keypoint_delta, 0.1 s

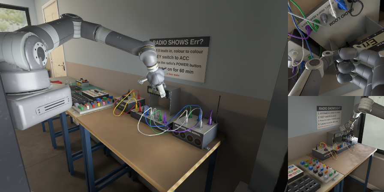R 110 261 894, 34 88 32, -20 -27 94, 0, tips 0 0 176, 30 14 132, 0 14 132, -30 14 133. Base. Camera 1323, 0 29 96, 100 -1 0

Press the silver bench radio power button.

R479489482501499502498500501t500500500i500500499m500501500r500500500 B500500500
